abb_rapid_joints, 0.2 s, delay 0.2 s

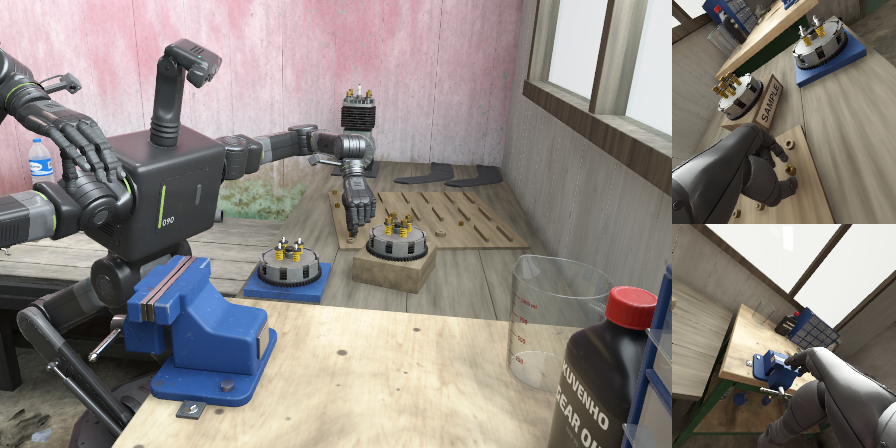R joints 164 90 -76 126 -80 103 -144, 329 -376 303, 35 0 -94, 94 1 35, 96, tips 15 -12 123, 21 106 124, 4 106 125, -13 107 122, -28 104 102. L joints 91 88 -68 125 100 -60 -10, 429 299 29, 0 0 -100, -69 72 0, 13, tips 15 -27 124, 15 -67 125, 7 -44 74, -10 -40 66, -21 -39 60. Torso joints 126. Base. Camera 1056 -906 541, -46 82 -34, 87 50 2
T_ROB_R: MoveAbsJ [163.6,90.5,-75.6,125.9,-80.4,102.7,-143.8], vmax, fine, tool0;
T_ROB_R: g_MoveTo 96.0;
T_ROB_R: Set_thumb [14.9,-12.0,123.1];
T_ROB_R: Set_index [21.1,105.6,124.2];
T_ROB_R: Set_middle [3.9,106.3,125.3];
T_ROB_R: Set_ring [-12.5,106.7,121.6];
T_ROB_R: Set_little [-28.2,104.4,102.2];
T_ROB_L: MoveAbsJ [90.6,87.8,-67.8,124.8,100.2,-60.2,-10.3], vmax, fine, tool0;
T_ROB_L: g_MoveTo 13.4;
T_ROB_L: Set_thumb [15.0,-26.7,124.4];
T_ROB_L: Set_index [15.2,-66.6,125.5];
T_ROB_L: Set_middle [6.6,-43.6,73.8];
T_ROB_L: Set_ring [-9.6,-40.5,65.9];
T_ROB_L: Set_little [-21.1,-38.9,59.7];
Set_torso [125.6];
Set_base [0.0,0.0,0.0];

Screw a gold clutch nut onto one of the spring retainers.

T_ROB_L: MoveAbsJ [90.3,87.8,-68.1,124.8,99.9,-59.7,-10.5], vmax, fine, tool0;
T_ROB_L: g_MoveTo 6.5;
T_ROB_L: Set_thumb [15.0,-31.7,124.4];
T_ROB_L: Set_index [15.2,-61.6,125.5];
T_ROB_L: Set_middle [6.6,-43.3,73.2];
T_ROB_L: Set_ring [-9.6,-40.6,65.9];
T_ROB_L: Set_little [-20.9,-38.8,59.7];
